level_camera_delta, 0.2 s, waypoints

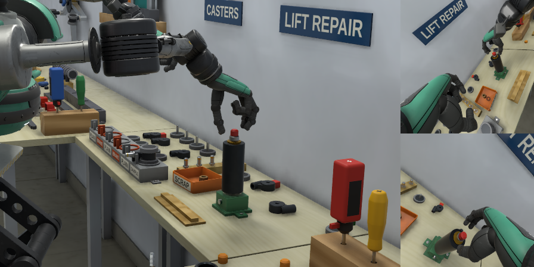R 83 330 1465, 9 100 2, 90 -9 43, 46, tips 15 17 125, 24 79 125, 6 78 125, -10 41 64, -22 40 57. L -106 242 1662, 4 99 -10, -99 5 9, 22, tips 17 -21 107, 17 -72 107, 6 -43 74, -10 -40 66, -21 -39 59. Camera 535, 0 23 97, 100 -2 0

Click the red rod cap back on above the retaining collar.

R498476498500500500515t500491500i500507500m500507500r500500501l500500502 L500500500500500500501t500501500i500500500m500500499r500500500l500500499
